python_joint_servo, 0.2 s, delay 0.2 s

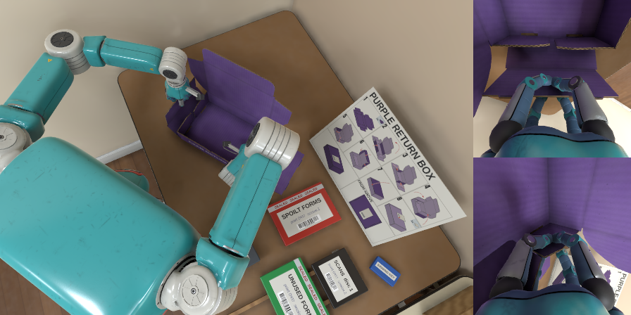R joints 104 16 -145 112 -162 72 30, 500 -157 48, 85 -1 -53, 37 -71 60, 0, tips 0 -6 122, 7 0 122, 0 7 123, -7 0 123. L joints 74 40 -71 95 -101 93 -65, 465 156 114, 0 11 -99, -69 -72 -8, 0, tips 0 6 121, 7 0 122, 0 -8 122, -8 0 122. Torso joints 413. Base. Camera 122 -297 1018, 28 18 -94, 53 -85 -1
right.servo_j([1.818, 0.275, -2.529, 1.956, -2.836, 1.260, 0.518])
right.gripper.move(0.000)
right.move_thumb(0.000, -0.006, 0.122)
right.move_index(0.007, 0.000, 0.122)
right.move_middle(0.000, 0.007, 0.123)
right.move_ring(-0.007, 0.000, 0.123)
left.servo_j([1.300, 0.695, -1.233, 1.653, -1.764, 1.626, -1.129])
left.gripper.move(0.000)
left.move_thumb(0.000, 0.006, 0.121)
left.move_index(0.007, 0.000, 0.122)
left.move_middle(0.000, -0.008, 0.122)
left.move_ring(-0.008, 0.000, 0.122)
torso.move(0.413)
base.move(0.000, 0.000, 0.000)

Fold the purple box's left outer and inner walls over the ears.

right.servo_j([1.780, 0.256, -2.542, 1.925, -2.862, 1.290, 0.532])
right.move_thumb(0.000, 0.023, 0.095)
right.move_index(-0.032, 0.000, 0.078)
right.move_middle(0.000, -0.034, 0.076)
right.move_ring(0.034, 0.000, 0.076)
left.servo_j([1.367, 0.569, -1.237, 1.564, -1.746, 1.663, -1.085])
left.move_thumb(0.001, -0.021, 0.098)
left.move_index(-0.032, 0.000, 0.073)
left.move_middle(0.001, 0.030, 0.082)
left.move_ring(0.029, 0.000, 0.083)
